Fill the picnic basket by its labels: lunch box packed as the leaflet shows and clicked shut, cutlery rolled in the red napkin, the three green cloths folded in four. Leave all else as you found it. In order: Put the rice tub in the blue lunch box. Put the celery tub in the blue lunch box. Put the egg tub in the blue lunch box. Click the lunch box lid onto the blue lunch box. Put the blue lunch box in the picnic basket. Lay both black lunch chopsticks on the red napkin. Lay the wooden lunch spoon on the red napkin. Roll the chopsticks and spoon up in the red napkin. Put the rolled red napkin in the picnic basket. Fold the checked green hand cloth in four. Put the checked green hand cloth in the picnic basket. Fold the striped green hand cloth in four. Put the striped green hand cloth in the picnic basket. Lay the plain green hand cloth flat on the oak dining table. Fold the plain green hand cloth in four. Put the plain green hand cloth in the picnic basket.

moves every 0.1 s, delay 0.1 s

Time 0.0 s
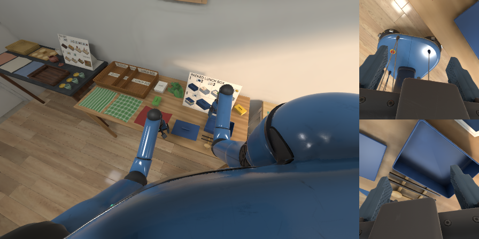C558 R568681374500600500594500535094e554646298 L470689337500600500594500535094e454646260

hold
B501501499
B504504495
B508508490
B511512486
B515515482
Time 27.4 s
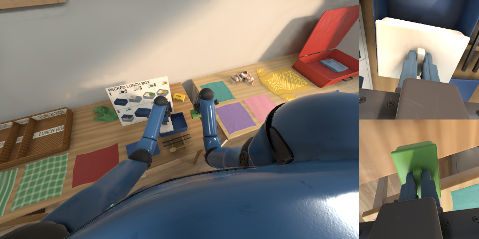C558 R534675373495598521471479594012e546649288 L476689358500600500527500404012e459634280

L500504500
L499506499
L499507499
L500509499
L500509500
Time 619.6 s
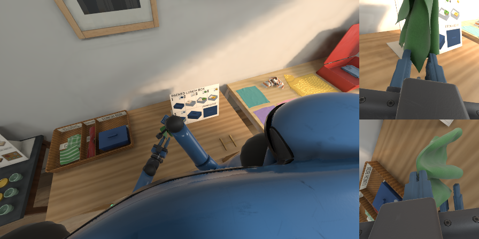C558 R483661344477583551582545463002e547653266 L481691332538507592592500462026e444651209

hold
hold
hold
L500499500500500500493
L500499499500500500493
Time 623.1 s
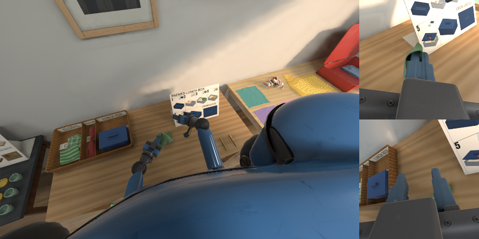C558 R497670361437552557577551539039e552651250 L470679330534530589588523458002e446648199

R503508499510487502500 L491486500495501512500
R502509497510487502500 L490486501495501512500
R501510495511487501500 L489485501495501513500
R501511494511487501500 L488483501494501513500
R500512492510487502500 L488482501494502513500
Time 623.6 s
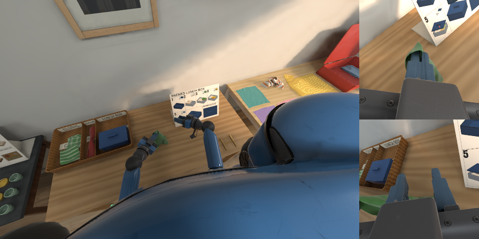C558 R498676359422539549562542566039e549652251 L464671330527547584580538453002e447649201

R499513490510487502500 L488482501494502514500
R499514489510487501500 L488482500493502515500
R499514488510487501500 L487482500493502515500
R499514487510487501500 L487482501494501514500
R499515485510488501500 L488482501494501514500
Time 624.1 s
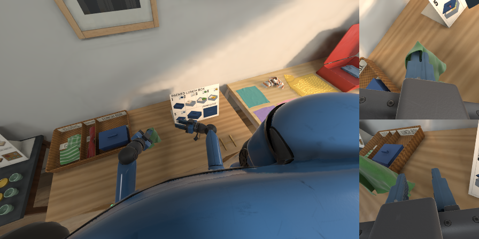C558 R497683354411529535544530585039e548652254 L457662330516561577567551446002e447651208

R499516484509488502500 L488482500494502513500
R499516484509488502500 L488483500494502513500
R499516485509489501500 L489484500494501512500
R499517484508489501500 L490485500495501511500
R500517484508489501500 L490486500495501511500
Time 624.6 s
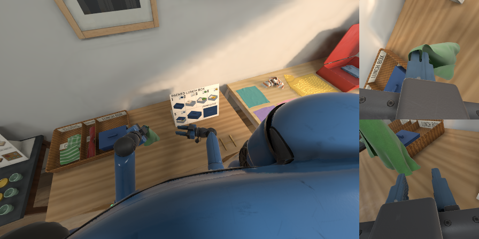C558 R497692345404521519522515596039e548652258 L451652330502572570552559438002e447652220

R500517484508490501500 L491487500495501510500
R500516485507491501500 L492488501496501508500
R501515486507491500500 L493489500497501507500
R501512489505493500500 L495492500498501505500
R501505495 L498496500
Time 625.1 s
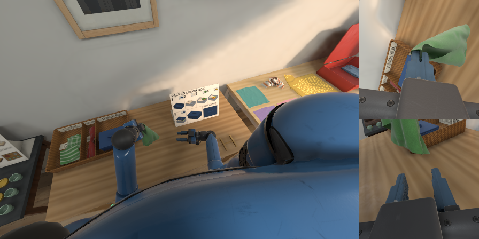C558 R497701337402517504504501600039e548653264 L446645330491576564541562433002e448652231

R500501498501499500500 L499499500500500501500
R500500499
hold
hold
hold
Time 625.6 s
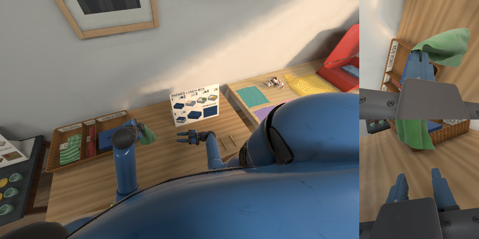C558 R497701336401517503503500600039e548653265 L446645330490576564540562432002e448652232

hold
hold
hold
hold
hold
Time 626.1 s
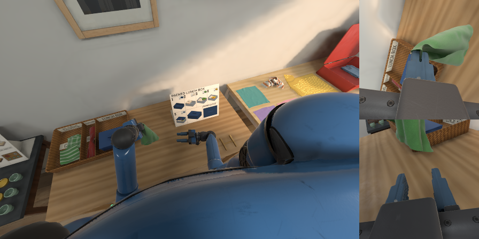C558 R497701336401517503503500600039e548653265 L446645330490576564540562432002e448652232

hold
hold
hold
hold
hold
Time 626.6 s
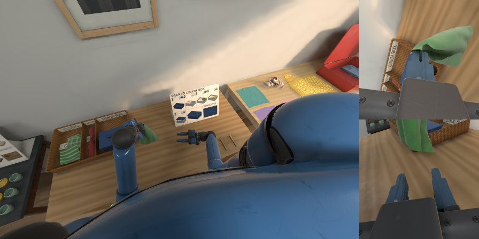C558 R497701336401517503503500600039e548653265 L446645330490576564540562432002e448652232

hold
hold
hold
hold
hold
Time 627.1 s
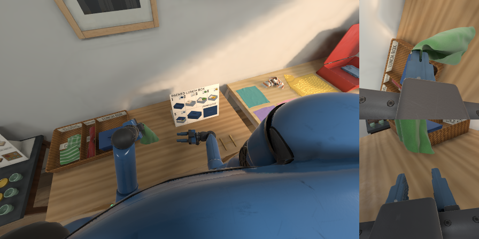C558 R497701336401517503503500600039e548653265 L446645330490576564540562432002e448652232

hold
hold
hold
hold
hold
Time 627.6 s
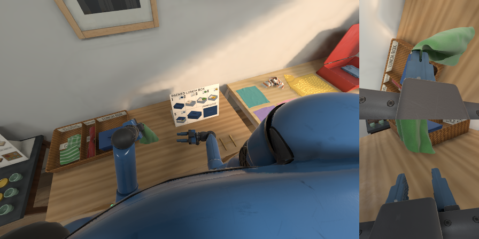C558 R497701336401517503503500600039e548653265 L446645330490576564540562432002e448652232

hold
hold
hold
hold
hold
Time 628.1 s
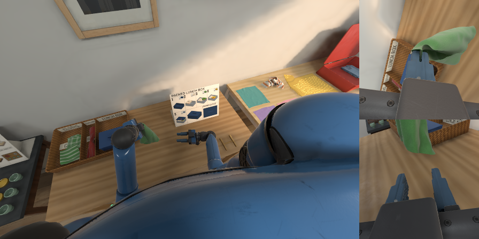C558 R497701336401517503503500600039e548653265 L446645330490576564540562432002e448652232

hold
hold
hold
R492496497500501500497
R484492494500503501500
R482491493500504501500
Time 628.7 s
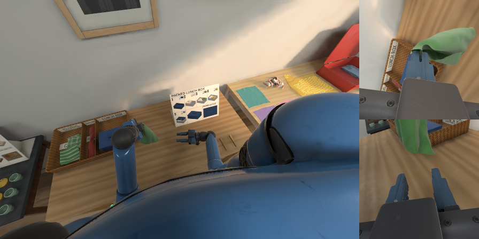C558 R495700335401517504504500600039e548652261 L446645330490576564540562432002e448652232

R482491493500504502500 L500499499
R482490494500504502496
R482490494500504501494
R483491493500503501500
R483491494500503502497
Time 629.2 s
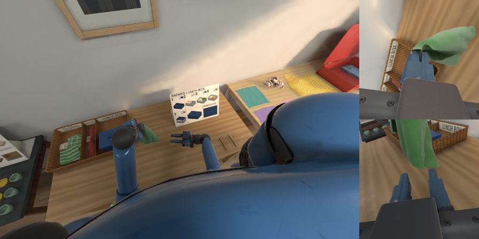C558 R485696332402515511511500599030e549652254 L446645330490576564540562432002e448652232

R482491494500504502500
R482491493501504501500
R483491493501503501500
R483491493500503502495
R483492494500504502500
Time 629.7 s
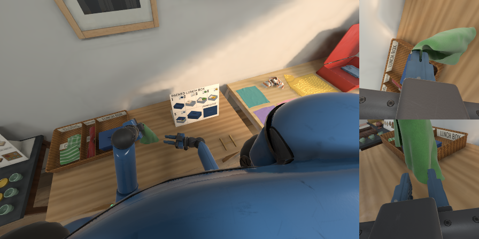C558 R475691329402512517517500599027e553651249 L446645330490576564540562432002e448652232

R484492495500504501500
R485494495500502501500
R486495496
R485495497
R484496497
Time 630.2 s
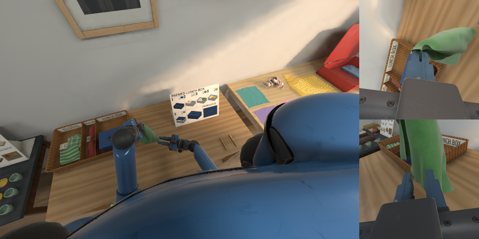C558 R466687326403510522522500598022e558650248 L446645330490576564540562432002e448652232

R484496497
R485496497
R486496497
R488497497
R493498499
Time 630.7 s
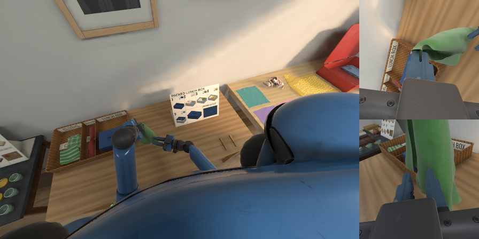C558 R458685324403510522522500598022e559651251 L446645330490576564540562432002e448652232

hold
R500500500
hold
hold
hold
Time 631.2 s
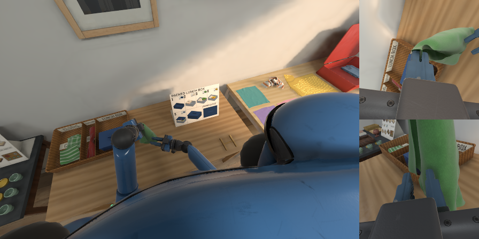C558 R456684324403510522522500598022e559651252 L446645330490576564540562432002e448652232

hold
hold
hold
hold
hold
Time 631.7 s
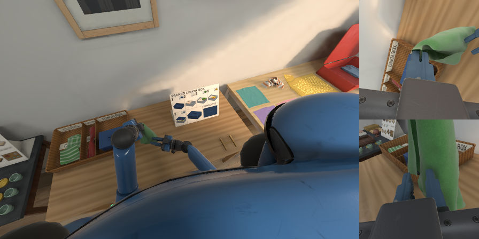C558 R456685324403510522522500598022e559651252 L446645330490576564540562432002e448652232

hold
hold
hold
hold
hold
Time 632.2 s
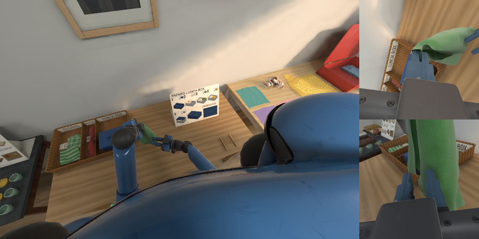C558 R456685324403510522522500598022e559651252 L446645330490576564540562432002e448652232

hold
hold
R497500499
R493500499
R491501499
R491501499
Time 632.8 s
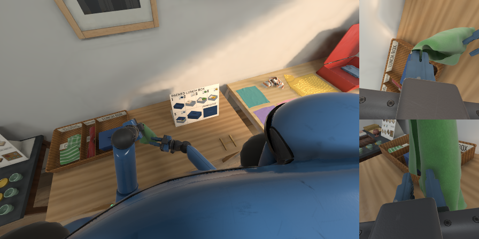C558 R454685323403510522522500598022e558651252 L446645330490576564540562432002e448652232

R491500499
R492500499
R493501499
R492501499
R492500499
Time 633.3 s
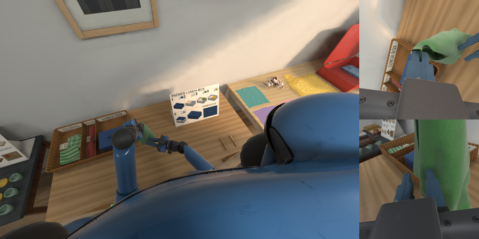C558 R449685323403510522522500598022e557652256 L446645330490576564540562432002e448652232

R493500500
R492501500
R493501500
R496500500
hold
